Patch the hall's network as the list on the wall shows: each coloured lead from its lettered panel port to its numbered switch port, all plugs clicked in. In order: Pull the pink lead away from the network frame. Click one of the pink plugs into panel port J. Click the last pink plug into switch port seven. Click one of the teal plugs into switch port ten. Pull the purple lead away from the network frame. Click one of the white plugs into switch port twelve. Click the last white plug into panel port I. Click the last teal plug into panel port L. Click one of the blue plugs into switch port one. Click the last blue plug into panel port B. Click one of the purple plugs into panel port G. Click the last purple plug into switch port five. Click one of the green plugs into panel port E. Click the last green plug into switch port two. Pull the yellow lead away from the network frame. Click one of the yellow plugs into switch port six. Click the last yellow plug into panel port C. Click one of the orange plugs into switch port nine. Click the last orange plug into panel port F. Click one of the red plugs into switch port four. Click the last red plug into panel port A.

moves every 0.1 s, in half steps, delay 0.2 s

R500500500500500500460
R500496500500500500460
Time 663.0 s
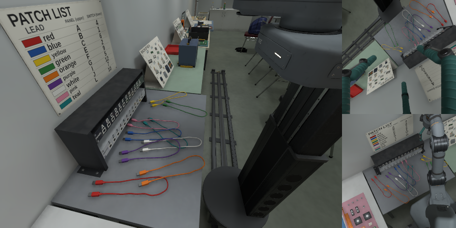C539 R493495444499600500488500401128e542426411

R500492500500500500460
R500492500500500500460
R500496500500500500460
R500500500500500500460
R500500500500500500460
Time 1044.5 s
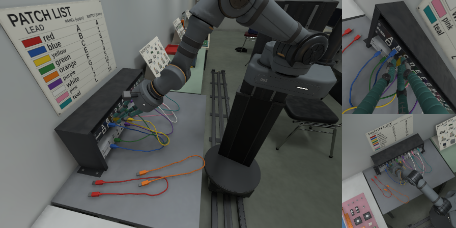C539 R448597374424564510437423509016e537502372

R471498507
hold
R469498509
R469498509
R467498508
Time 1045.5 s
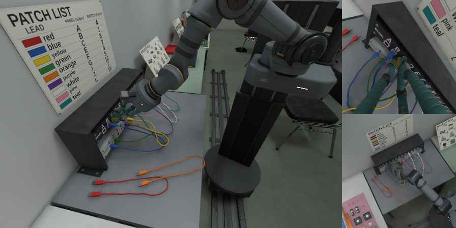C539 R447598374424564510437423509016e536502372

hold
hold
hold
hold
hold
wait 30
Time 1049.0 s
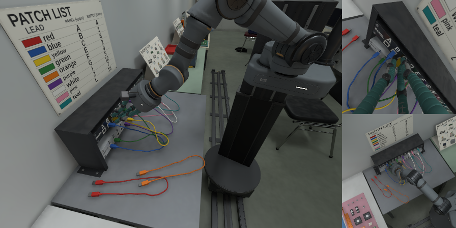C539 R447598374424564510437423509016e536502372

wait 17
R498502500500500500500
hold
hold
hold
R500500500
hold
hold
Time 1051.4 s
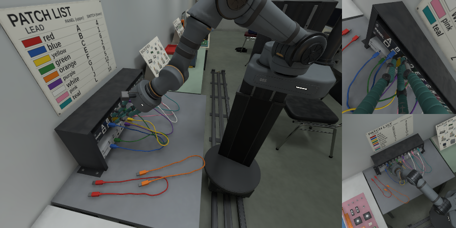C539 R447598374424564510437423509016e536502372

hold
R500500500500500500510
R500500500500500500507
hold
hold
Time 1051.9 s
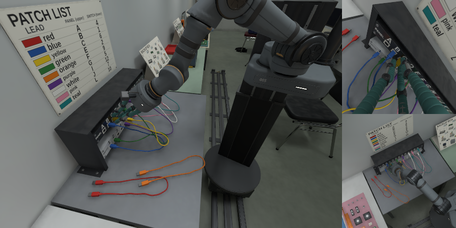C539 R447598374424564510437423509020e536502372

R502500499
R520496495499500498500
R544490488
R570480483
R587474481
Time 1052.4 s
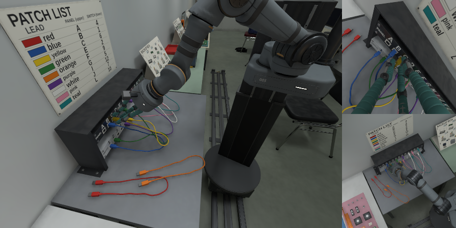C539 R450597374424565510436424510023e538501371

R592476478502500500500
R588486477502498500507
R573504473501494502500
R556524467501490504500
R538550454500482508500
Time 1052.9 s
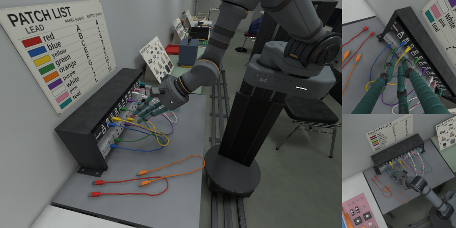C539 R474592367423563508437423508029e554491366

R529566441499472512500
R525574434499468514500
R521574433499468514500
R520572435499468514500
R519570439499468512500
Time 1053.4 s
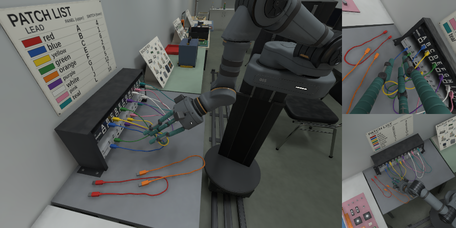C539 R482609352417555489446416494030e552510363

R515556450498474510500
R509546465498482508500
R499546481499490504500
R490546489
R491530496
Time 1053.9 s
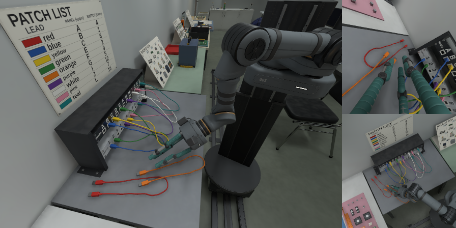C539 R486623340417547472455412485030e549527362

R498510500
hold
hold
R480508499502502500500
R461518499
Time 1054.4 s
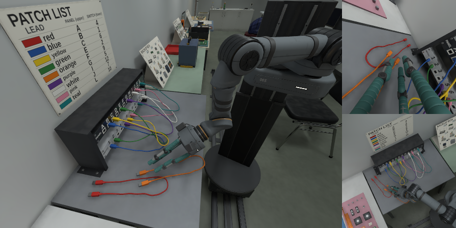C539 R485628340417547471455412485030e547534362

R457524499500504500500
R461526499500504502500
R478530499
R492530500500502500490
R498520501
